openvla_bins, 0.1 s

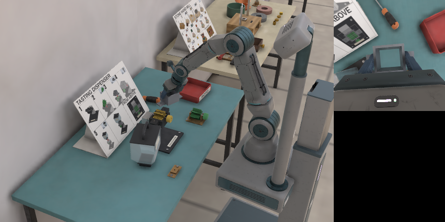R 13 -86 2202, -30 51 81, 79 -35 51, 71. Base. Camera 2092, 0 -82 -57

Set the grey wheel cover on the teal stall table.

130 137 141 128 131 130 143 128 128 128
